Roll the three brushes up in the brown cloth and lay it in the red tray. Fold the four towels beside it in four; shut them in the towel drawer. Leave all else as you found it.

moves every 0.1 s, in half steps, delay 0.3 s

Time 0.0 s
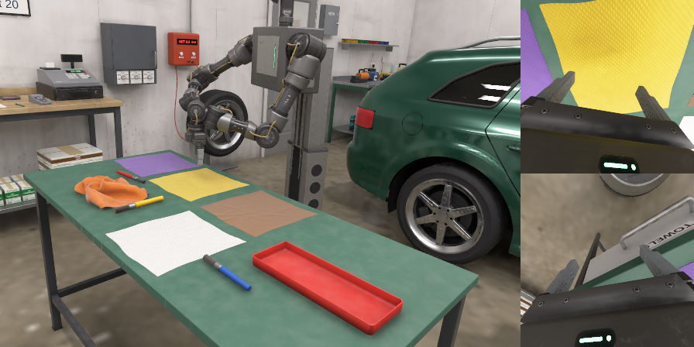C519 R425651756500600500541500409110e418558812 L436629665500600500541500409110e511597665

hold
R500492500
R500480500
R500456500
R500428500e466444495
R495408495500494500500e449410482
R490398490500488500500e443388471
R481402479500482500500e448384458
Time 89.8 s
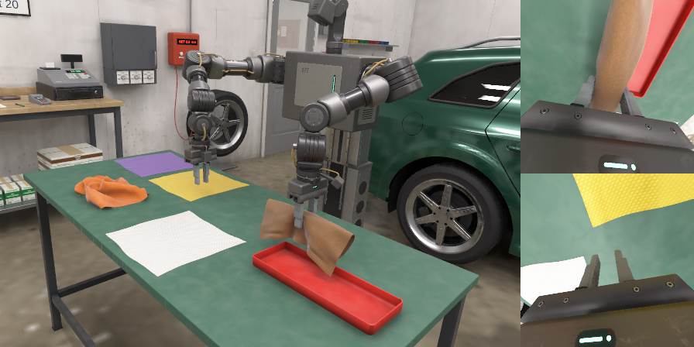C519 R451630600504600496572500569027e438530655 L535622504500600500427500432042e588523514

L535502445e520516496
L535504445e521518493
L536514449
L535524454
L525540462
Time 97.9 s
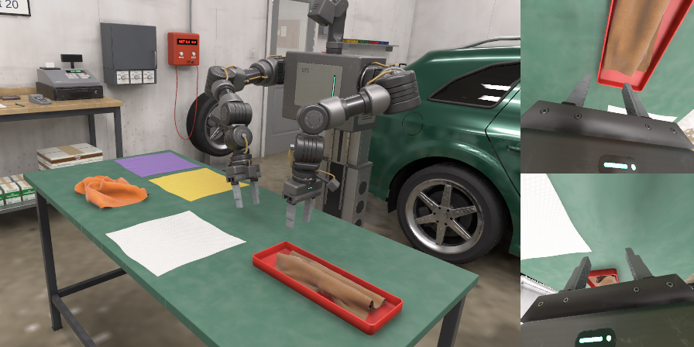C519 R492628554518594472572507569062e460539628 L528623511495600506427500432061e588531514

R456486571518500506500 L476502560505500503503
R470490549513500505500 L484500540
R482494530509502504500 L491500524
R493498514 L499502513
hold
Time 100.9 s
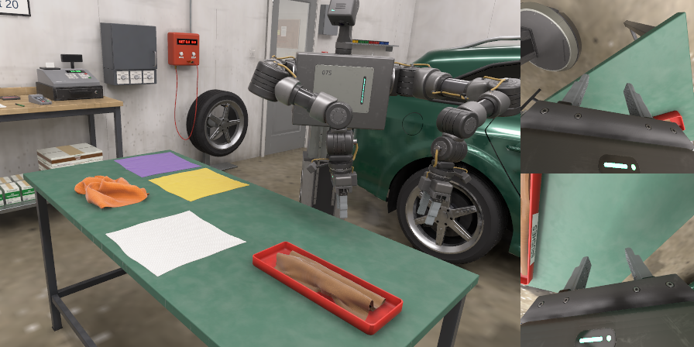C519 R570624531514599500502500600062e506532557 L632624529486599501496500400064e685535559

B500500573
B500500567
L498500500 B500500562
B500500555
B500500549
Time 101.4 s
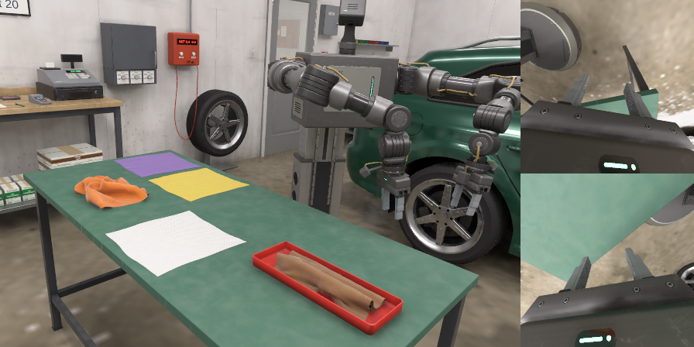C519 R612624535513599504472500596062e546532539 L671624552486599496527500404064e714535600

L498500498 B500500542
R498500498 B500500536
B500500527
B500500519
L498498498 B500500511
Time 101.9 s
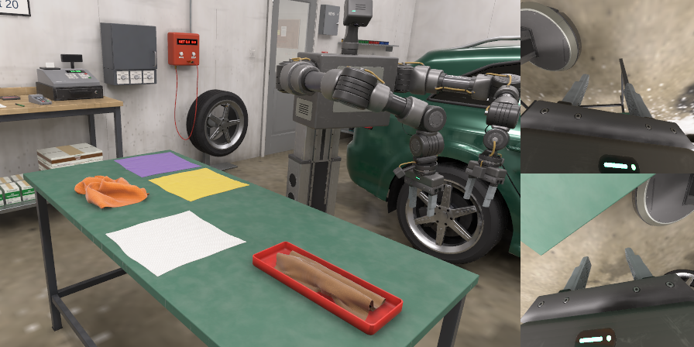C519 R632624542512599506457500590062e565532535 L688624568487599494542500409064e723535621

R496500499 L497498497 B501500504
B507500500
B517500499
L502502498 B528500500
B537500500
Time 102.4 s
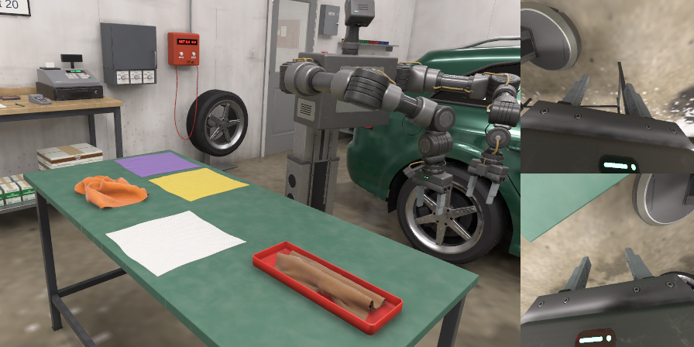C519 R638624544512599506452500588062e574532534 L692624573488599493547500412064e725535629

B545500500
B552500499
B558500499
B564500500
B566500500
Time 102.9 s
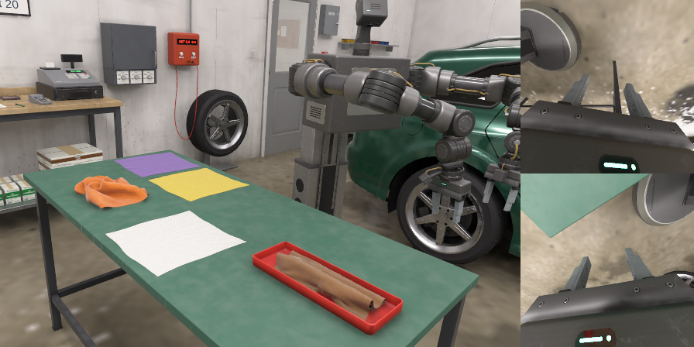C519 R647624529512599507452500588062e580532521 L701624557488599493547500412064e732535616

B569500500
B567500500
B566500500
B562500500
B557500500
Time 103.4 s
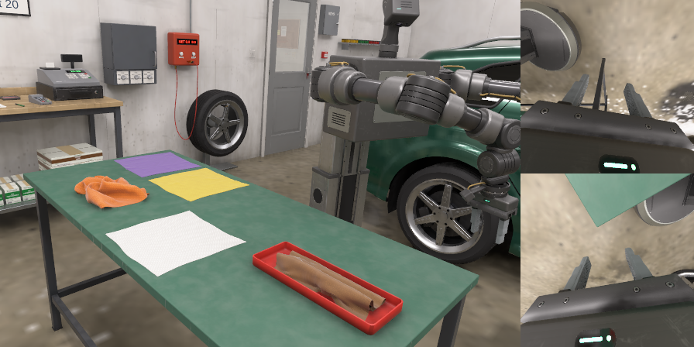C519 R663624498512599507452500588062e596532491 L717624526488599494547500412064e748535586

B551500500
B543500500
B535500500
B525500500
B515500500
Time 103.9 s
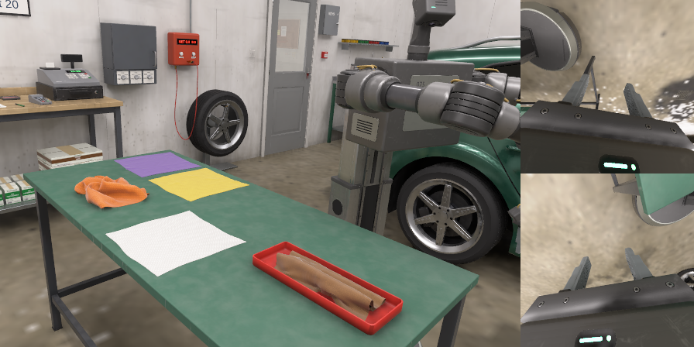C519 R678624469512599507452500588062e613532459 L732624498488599494547500411064e765535554

B505500499
B500500495
B499500487
B500500478
R499502496500502500500e502492502 L497502495 B500500470
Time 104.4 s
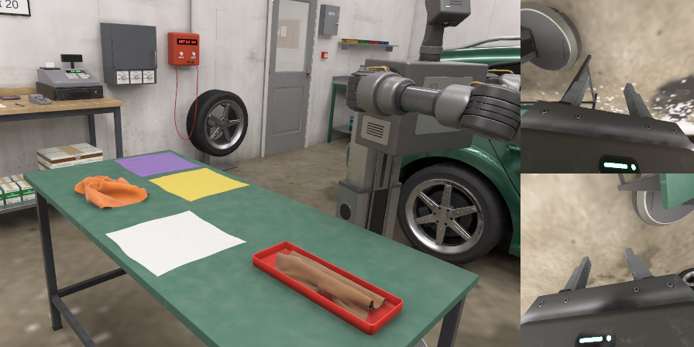C519 R681624463512599507453500588062e616532453 L735624491488599494546500411064e768535547

R497502495 B500500462
B500500455
B500500449
B500500443
B500500436
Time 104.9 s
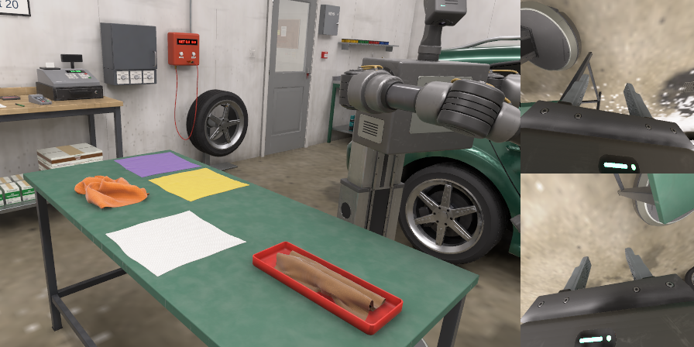C519 R668624457513599505462500593062e605531454 L725624480487599495537500407064e764535535

B500500431
L498498498 B500500427
L498498500500502500500 B500500422
L498498500 B500500419
R498498500 B500500416
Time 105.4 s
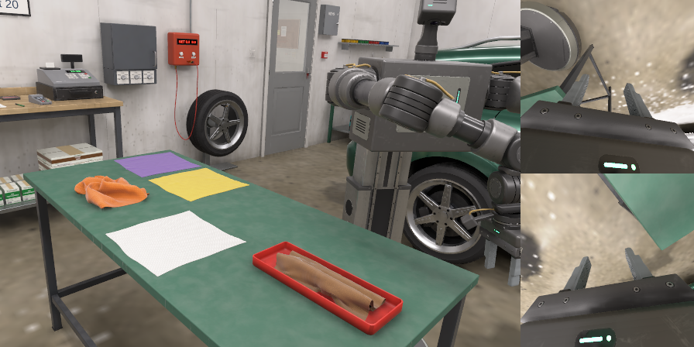C519 R638624450513599502484500599062e577531461 L699624459486599498515500401064e750535506

R498500500 L498500500 B500500416
B500500416
B500500415
R500498502 B500500415
B500500416
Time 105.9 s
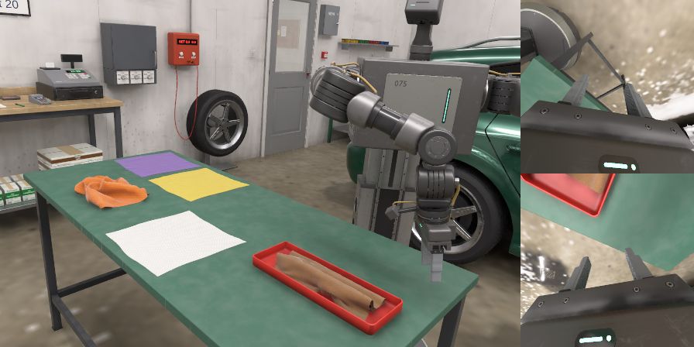C519 R593624453514599498518500598062e537531485 L654624441486599503481500402064e714535465

B500500420
B500500424
B500500427
B500500431
B500500437
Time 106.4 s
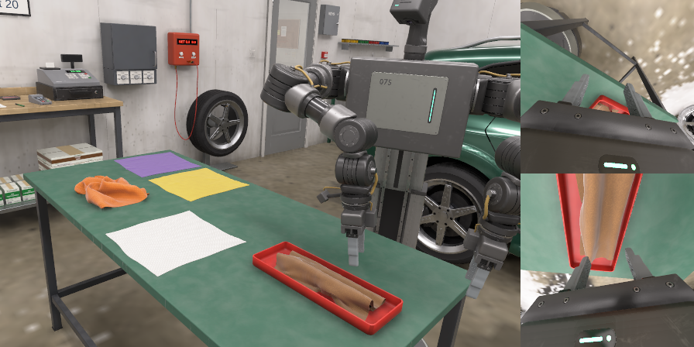C519 R559624466512599494544500590062e515531509 L614624438488599506455500411064e682535446

B500500443
R502500500 L502500500 B500500449
B500500457
L504500499 B500500465
B500500472
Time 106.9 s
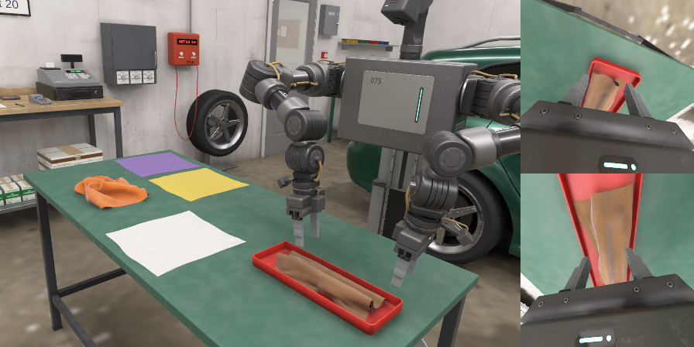C519 R531624485510599491565500576062e498531542 L577624445490599509434500425064e641535435

L502500500500498500500 B500500479
R502500498 L502498500 B500500487
R503500497
hold
R502498500
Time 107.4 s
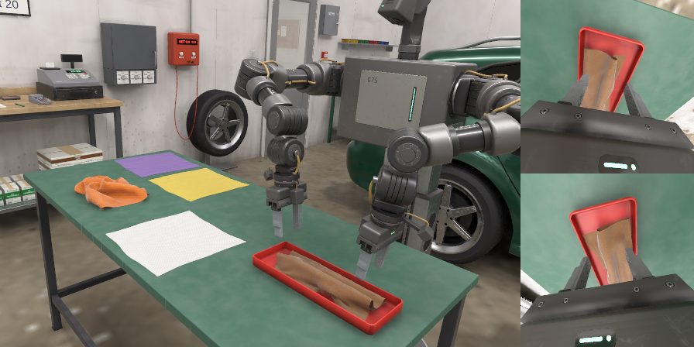C519 R522624494509599490572500569062e495531554 L564624450491599510428500431064e628535434

L502500500
hold
hold
hold
hold
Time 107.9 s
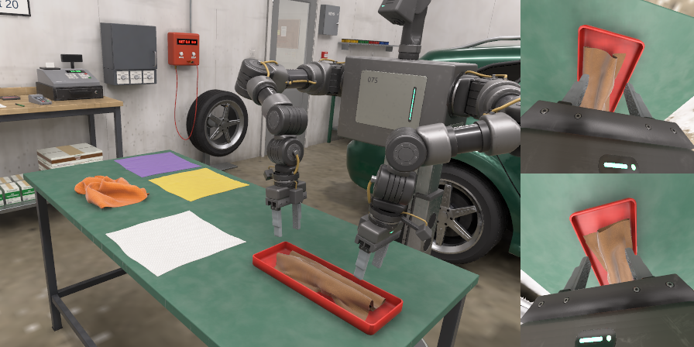C519 R523624494509599490572500569062e495531554 L565624450490599510428500431064e628534434

R500504500498500498500 L502504500503500503500
R498508500495500495500 L502508498506500507500
R496516501487500488500 L501518496513500512500
R496524501482500483500 L501524494520500518497
R495534503476500476500 L505532493525500523500
R494536501474502475497 L507532492526500527500
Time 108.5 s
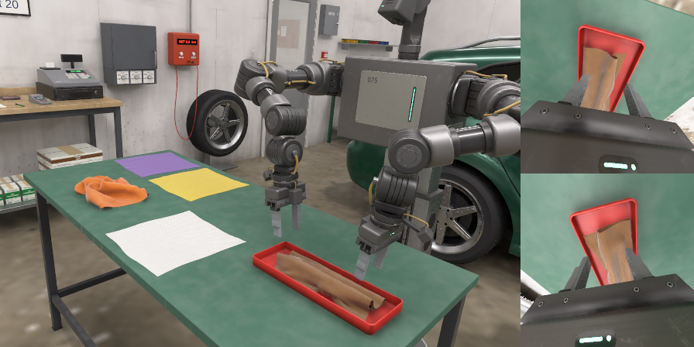C519 R522625494511599488572500569062e493533556 L565625449488598513428500431064e631537433

R492534502474502475500 L504532491526500527500
R494526501477500478500 L505528493524500524500
R494520501484500485500 L505520493518500517500
R496512501490500490500 L503512495511500512500
R498506500
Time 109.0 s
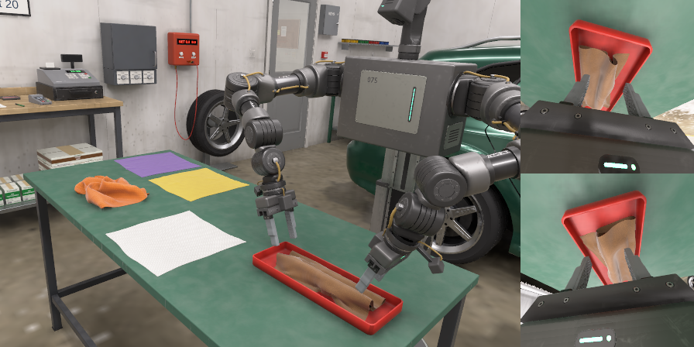C519 R521632494527592471573500569059e485543569 L566632448471591530427500431061e643545431

hold
hold
hold
R500502498502500502500 L498502502497500497500
R499506494505500505493 L497506505492500493497
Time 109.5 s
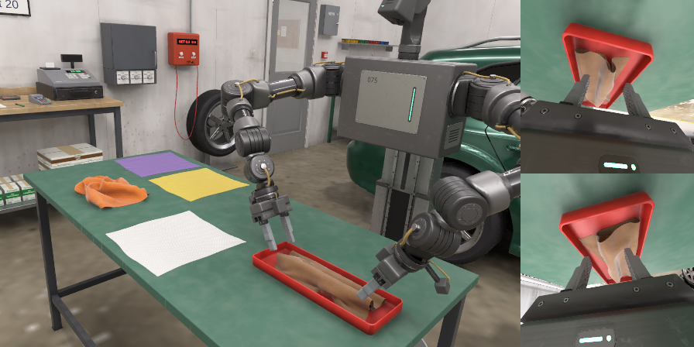C519 R520635494534587464572500569059e482549575 L566634447464585538427500431061e648549432

R497512486513500512500 L495512507484500485500
R496518482518500519491 L493518508479500480500
R498524482521500520500 L493524508477500478500
R502530489518500519500 L493528508480500482500
R505532493516500515500 L496532509484500485500
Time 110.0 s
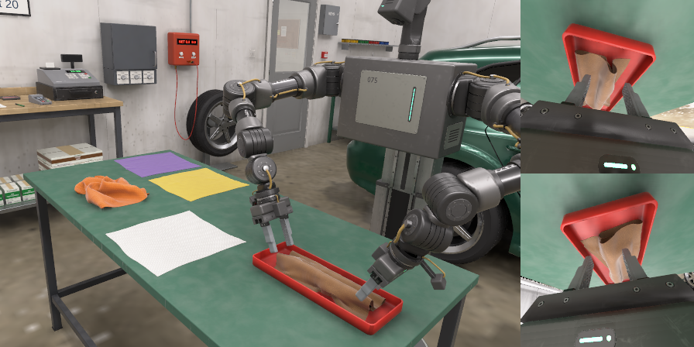C519 R520636493530590469572500569050e484548571 L566636448469589532427500431058e645549432

R505532497513500512500 L495532507487500488500
R503532497510500510500e531506465 L497534507490500490500e459506511
R502532498508500509500e527508472 L497532505490500490500e464506512
R502524498506500507500 L497524503
R502516502503500503492 L500516502495500497491
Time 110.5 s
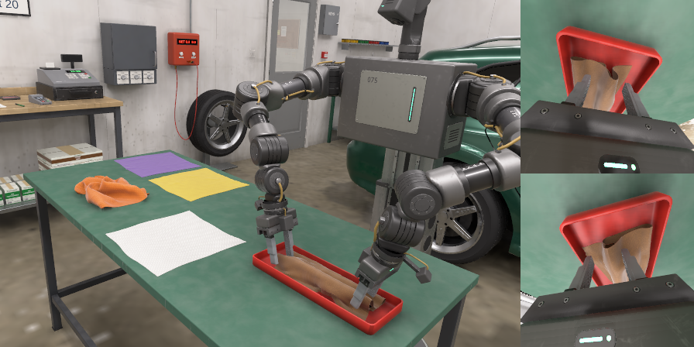C519 R521643491518597482572500569050e493548557 L564643450481596519427500431058e633549434

R503506503 L504508501
R505502503500500500489 L505502505500500498488
R505500505 L508500507
R505500505500500500492 L508500509500500500490
R505500505 L508500509
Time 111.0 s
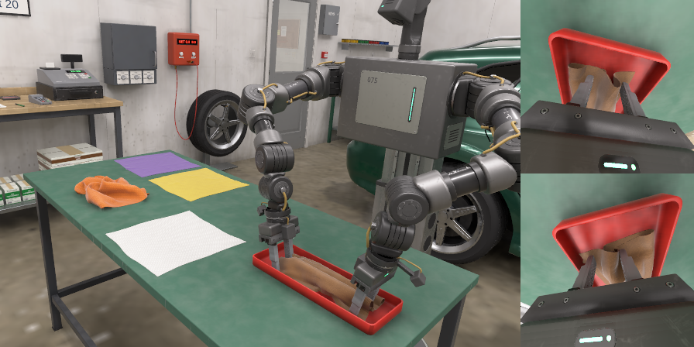C519 R521648491515598485572500569036e498549553 L564648450485598515427500431042e628551435

R505498505500500500490 L508498509500500500490
R506498507500500500490 L508498507500500500490
R506500507500500500493 L508500507500500500490
R506500507 L506500509500500500490
R505500505500500500495 L508500509500500500495
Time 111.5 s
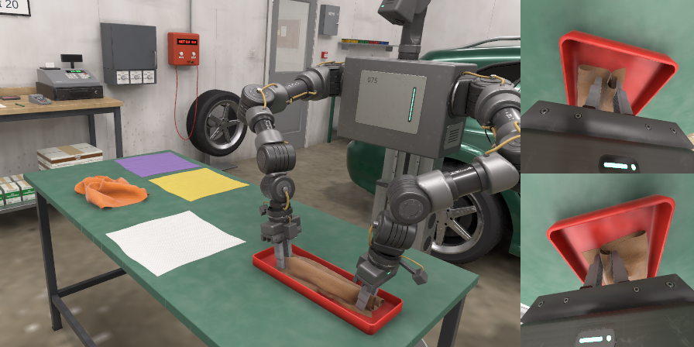C519 R522648492515598485572500569017e497549554 L566648452486598515427500431020e630551435

R505500505500500500495 L508500507500500500495
R508500507 L508502507
hold
hold
hold
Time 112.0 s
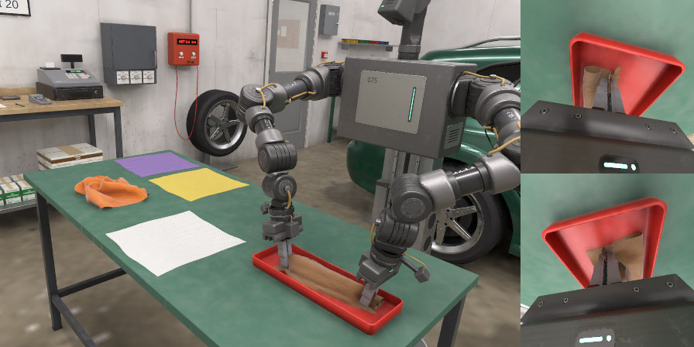C519 R524648493515598485572500569003e496550555 L568648454486598515427500431003e631551435

R498500498 L500500498
R495498497 L497498495
R492494491 L490492490
R487490486 L485488487
R484484483 L482484483
R482482483 L482482483
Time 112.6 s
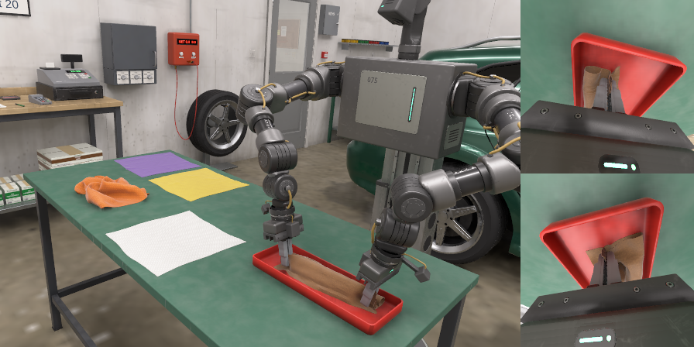C519 R524648493515598485572500569003e496549554 L568648454486598515427500431003e631551435

R483480485 L482480483
R482482483 L483480485
R482484483502500500500 L482484483502500500500
R480488482 L482490481503500497500
R480494482505500495500 L481496479505500495500
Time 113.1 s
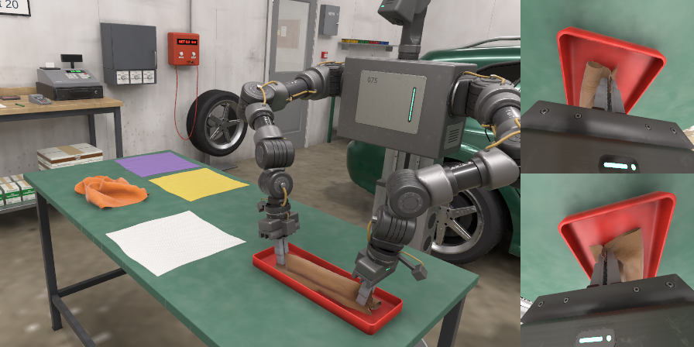C519 R520644489515598485572500569003e497547553 L564644450486598515427500431003e628548435

R480496482507500492500 L480498482507500492500
R482498483509502492500 L480498482506500490500
R484498483507500492500 L480498484507500492500
R489498488505500495500 L487498488505500495500
R492498493503500497500 L492498493503500497500
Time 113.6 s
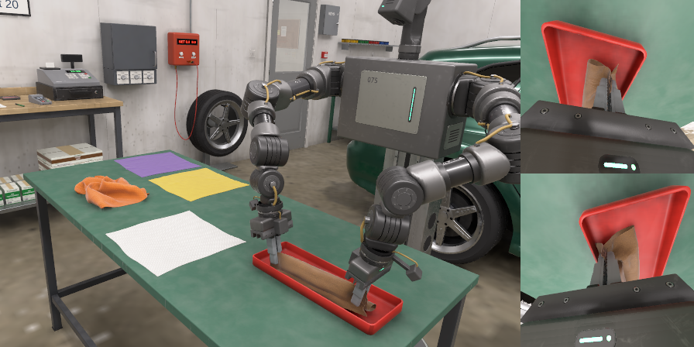C519 R515642485518598488572496569003e501546549 L560642446489598518427504431003e623547437

R497498497 L497498497
hold
hold
hold
hold
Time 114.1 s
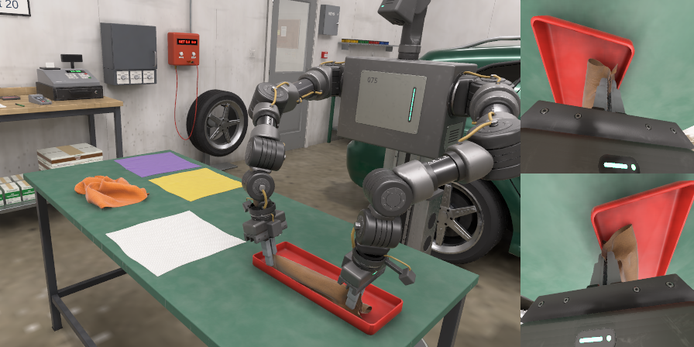C519 R513641483522597492572490568003e506547545 L557642443493597522428510432003e616547439

R500498500500500500506 L500498500500500500506
R500498500500500500515 L498498498500500500515
L498496498
R498498498 L498496498
R495496495 L495496495
R490494492498500502500 L490496490498500500500
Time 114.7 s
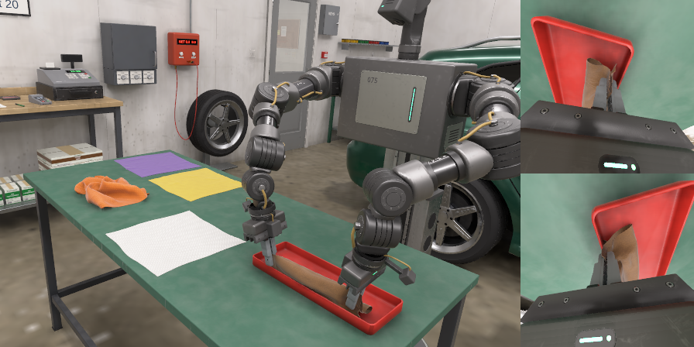C519 R513641483521597492572490568011e507547545 L556641443493597522428510432018e615547439

R482490483495500505500 L480494482497500503500
R475486477491500508500 L472490473493500506500
R474476473490500508500 L467484468492500510500
R481468478490500508500 L469478472490500512500
R495460487 L478466484494500510500
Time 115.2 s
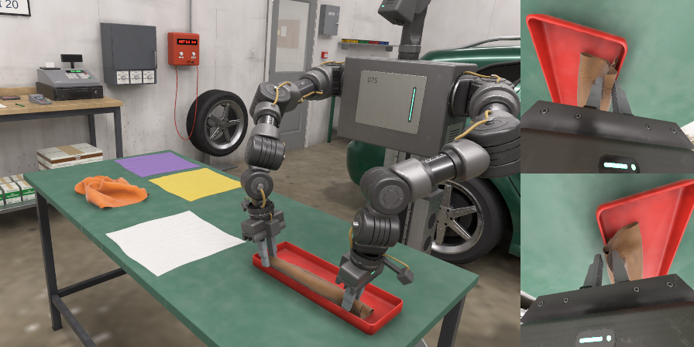C519 R511640481520598491572492569018e507546544 L554640441492597521428509432018e614546440

R509456494494500501500 L488456503497500507500e514468491
R524462499495500497500 L494454518501500506500
R534472505495500495497 L498462527505500505497
R545484509e481488518 L502476536
R547494510497500497496e485488514 L507490543505500503496
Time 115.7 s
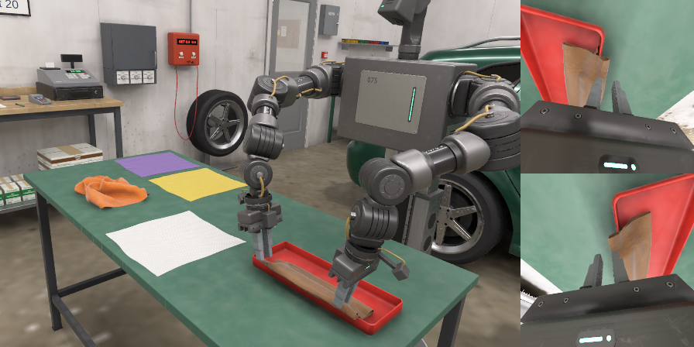C519 R508631476515597483573500569018e504540546 L548633436484597516427500431018e615541439

R548500512497500497500e486498511 L512500546
R544500513 L514500546503500503500
R533500511 L512500536502500502500
R520500508500500498500 L507500523
R509500502 L503500512
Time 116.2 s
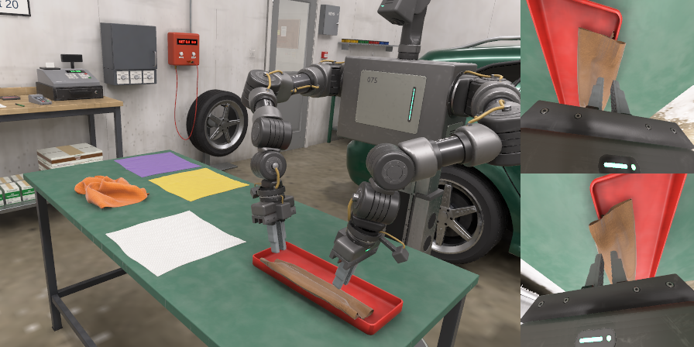C519 R519629478518596480573500569014e500538549 L549629446482596519427500431014e620540437

hold
R502500500
hold
hold
hold
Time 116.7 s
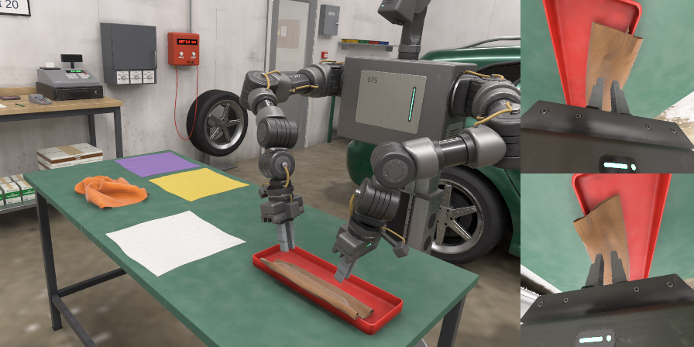C519 R522629479519596480573500569014e499539550 L551629450481596520427500431014e621541436

R502504498 L496502501
R503508495500500500496 L495506503500500502496
R506514490 L490514508
R509520486498500498494 L486522511502500502496
R511528483 L484530512
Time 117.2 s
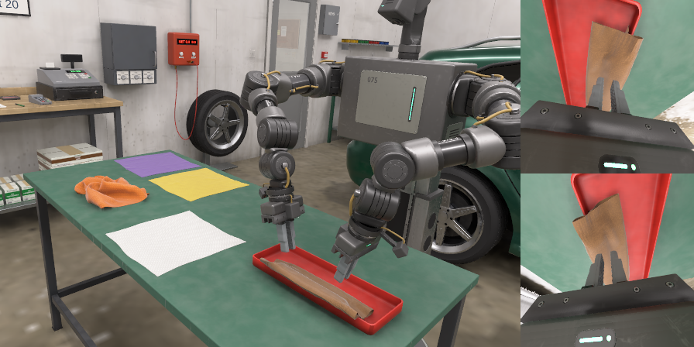C519 R523629479519596480573500569014e499539550 L550629450481596520427500431014e621541436

R509534484 L484534512
R508538488 L489538506
R505538493498500498494 L495538505500500502494
R502538498 L498536500
R500532500 L500532500
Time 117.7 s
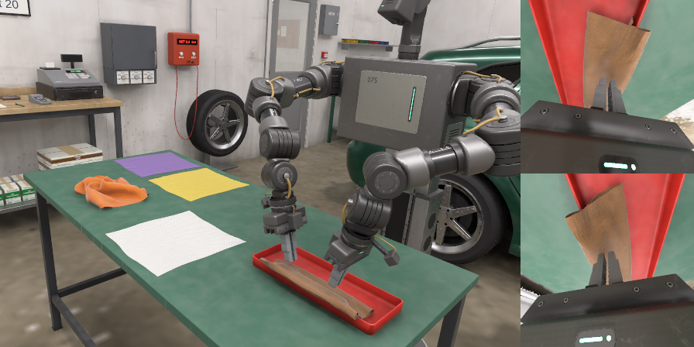C519 R525635476520596479573500569006e503543547 L547635452480596521427500431005e618545438

R502524500 L500526500
R500516500 L500516500
L500508500
hold
hold
